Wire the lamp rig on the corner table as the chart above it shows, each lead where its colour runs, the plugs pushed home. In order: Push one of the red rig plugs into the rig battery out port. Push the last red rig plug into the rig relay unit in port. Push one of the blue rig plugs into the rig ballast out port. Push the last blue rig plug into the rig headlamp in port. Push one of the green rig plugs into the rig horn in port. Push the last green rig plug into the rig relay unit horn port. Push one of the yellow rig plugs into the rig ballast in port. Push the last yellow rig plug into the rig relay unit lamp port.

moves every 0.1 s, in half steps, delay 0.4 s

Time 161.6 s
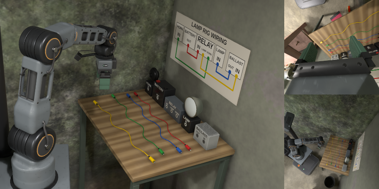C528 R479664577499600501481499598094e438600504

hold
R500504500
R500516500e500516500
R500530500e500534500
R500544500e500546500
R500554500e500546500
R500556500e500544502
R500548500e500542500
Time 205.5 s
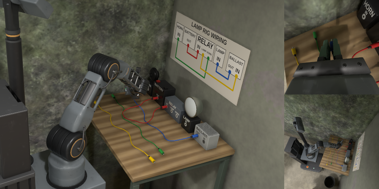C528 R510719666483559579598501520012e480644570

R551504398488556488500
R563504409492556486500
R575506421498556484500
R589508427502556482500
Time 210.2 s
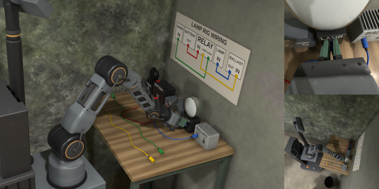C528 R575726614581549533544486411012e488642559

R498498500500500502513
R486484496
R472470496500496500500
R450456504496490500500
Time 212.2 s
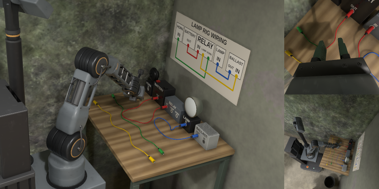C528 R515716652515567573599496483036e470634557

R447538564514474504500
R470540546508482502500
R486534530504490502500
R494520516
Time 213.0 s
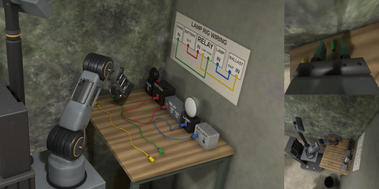C528 R488725679473550582595500532036e474647578

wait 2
R498512504500498500500
R496524508500496500500
R496528506
R498522502500500500492
R500514500
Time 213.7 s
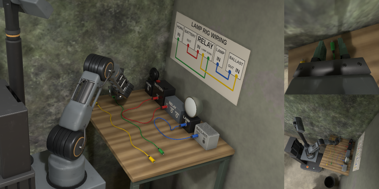C528 R488726680472550582595500532036e475648579

R500508500
hold
hold
R500500500500500500470
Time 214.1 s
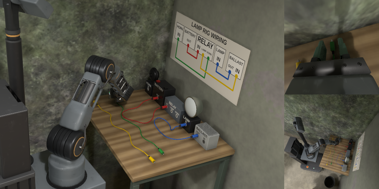C528 R487731681471550582594500533036e476651582

hold
hold
hold
hold
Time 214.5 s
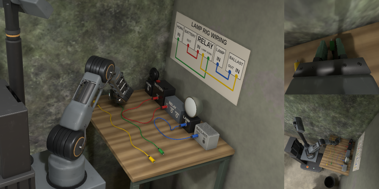C528 R487732681471550582594500533028e476652582

hold
R500478500502502498500
R504456500502508496500
R516442502496524494500
R532444504490538494500
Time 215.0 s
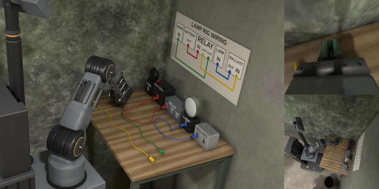C528 R487732681471550582594500533012e476652582

R546456508488550494500
R554474511488556496500
R556490513488558498500
R554496515490560498500
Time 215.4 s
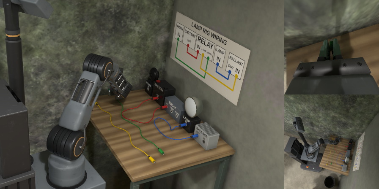C528 R488725681479551583597498526012e473647578

R552500514494560498500
R550504514496560498500
R552506516500560496500
R552508518504560494500
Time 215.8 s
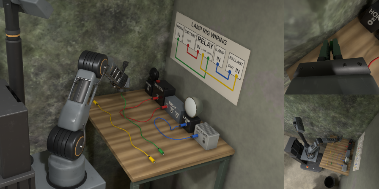C528 R499719683511559580599496489012e469644576

R554514523508560494500
R554518525510558494500
R552522524512550494500
R548522524514542494500
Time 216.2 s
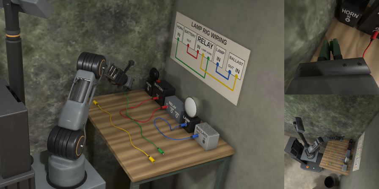C528 R509719686544561566585494448012e467649582

R540520520512530494500
R528516516508518496500
R516508508
R506502504502502500500
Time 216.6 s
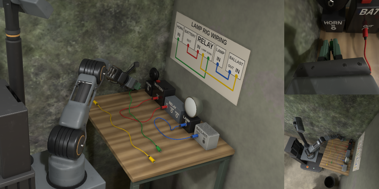C528 R520722691569555547558496419012e468661593

hold
hold
hold
hold
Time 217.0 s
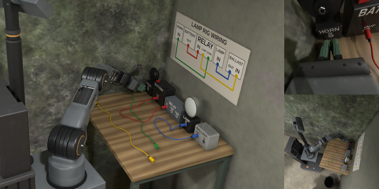C528 R526726695577550538545500411012e469671598

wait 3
R504504502
R508506504
R510504504
R510500504
R512498504
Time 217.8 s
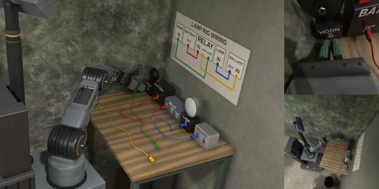C528 R526725695577550539545500411012e469671598

R512500504
R512500506
R512500506
R514500506500500498500
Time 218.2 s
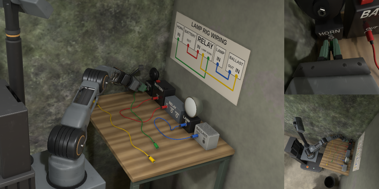C528 R528726696577550539545500411012e470673599

R516500506
R518500508
R518500508
R516500508
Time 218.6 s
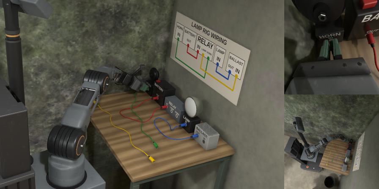C528 R530726697577551538545500410012e471675600

hold
R518500506
hold
hold
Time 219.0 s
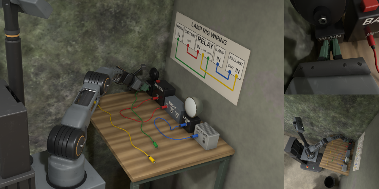C528 R531726697577551538545499410012e472677600

R508502502
R498502498
R498502496
R498502496
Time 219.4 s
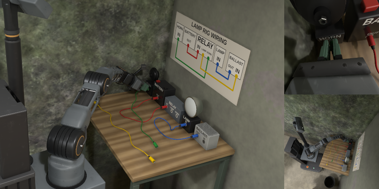C528 R531726697577551538545499411012e472677600

hold
hold
R500500500500500500500 B500500500
hold
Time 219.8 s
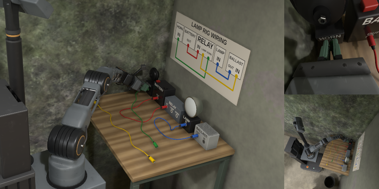C528 R531726697577550539545500411012e472675600

hold
hold
R502500498500500500511
hold
hold
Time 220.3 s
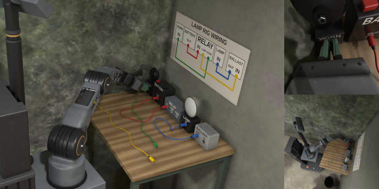C528 R531726697577550539545500411012e472676600

hold
hold
hold
R494494498500500500513
R482480492498500502500
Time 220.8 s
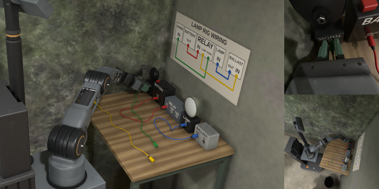C528 R531726697577550539545500411023e472675600

R472466478498502502500
R468454456498508504500
R473454430498514508500
R485468402498524510500
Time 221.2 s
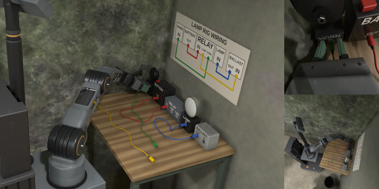C528 R530725697577550539545500411036e471675600

R497486382498534512500
R507496372498542512500
R511498370500546510500
R513502370502550508500
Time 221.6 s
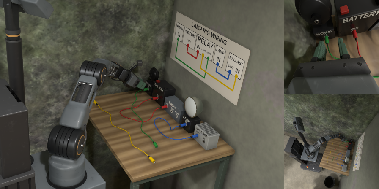C528 R524717686578553533539501408036e468662594

R515502370502554508500
R513502374502556504500
R513502378502556502500
R513504382502556500500
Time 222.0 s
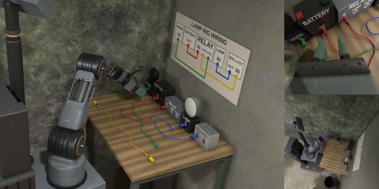C528 R526715660580559510511502401036e467649583

R515504384500558498500
R517504384500558496500
R517504384498556496500
R517502382496556494500
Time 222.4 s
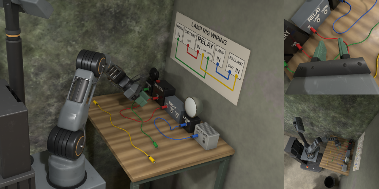C528 R529716634576562481472504404036e467643575

R517506382494556494500
R519512382492556494500
R521520386490552496500
R521532406488544500500
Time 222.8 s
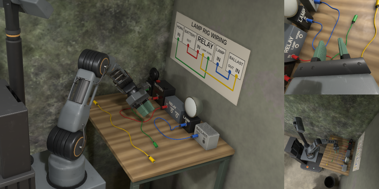C528 R533716610564560452437505422036e470641570

R519540430488534502500
R516538458490522504500
R510528476494512504500
hold
